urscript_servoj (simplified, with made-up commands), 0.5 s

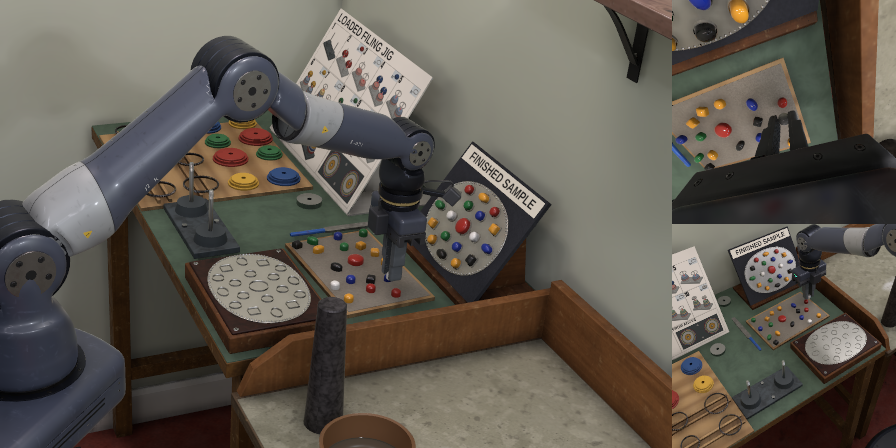R joints 34 63 48 0 69 10, 569 -343 60, 0 1 -100, -69 -72 0, 14. Torso joints 505. Camera -943 -818 972, 83 32 -47, 39 -92 7
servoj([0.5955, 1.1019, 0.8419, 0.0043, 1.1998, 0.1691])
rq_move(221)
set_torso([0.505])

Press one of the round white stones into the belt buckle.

servoj([0.5454, 0.7992, 1.3836, 0.0049, 0.9620, 0.2180])
rq_move(255)
